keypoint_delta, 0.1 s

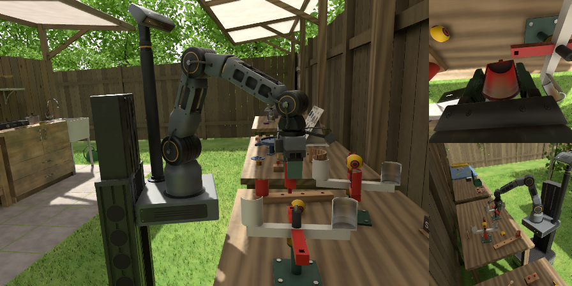R 207 244 775, 0 100 0, -8 0 -100, 53. Base. Camera 468, -1 19 98, 100 5 0

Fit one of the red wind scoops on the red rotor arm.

R496513466505500493497500508 B500500500
